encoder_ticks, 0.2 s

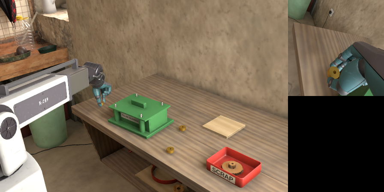R joints -18 82 123 11 -47 -19, 704 257 76, 0 -1 -100, 85 53 0, 21, tips 14 28 122, 24 63 123, 6 63 123, -8 28 67, -16 30 57. Torso joints 659. Base. Camera -258 -791 743, 70 57 -42, 60 -79 -7
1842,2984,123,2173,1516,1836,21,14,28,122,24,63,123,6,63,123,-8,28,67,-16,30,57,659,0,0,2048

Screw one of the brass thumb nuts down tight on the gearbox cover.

1904,3012,142,2383,1367,1435,6,18,52,113,22,52,120,5,54,118,-8,28,64,-16,31,57,659,0,0,2048
